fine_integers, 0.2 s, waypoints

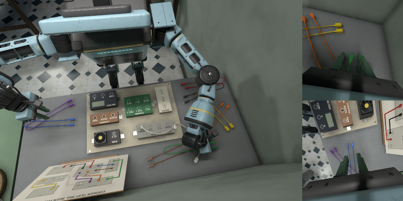R 400 -358 224, 0 18 -98, 100 0 1, 25. L 628 438 44, 3 72 -70, 100 -5 0, 46. Base. Camera 719 82 932, -40 7 -91, 16 99 0
40050,-35813,22392,-21278,-21354,-1933,2543,62817,43809,4366,-17956,-17120,-7587,4593,0,0,0

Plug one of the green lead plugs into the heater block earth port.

40061,-35782,22451,-21277,-21351,-1937,2543,62846,43822,4009,-18021,-17158,-7588,2493,39,4,-1
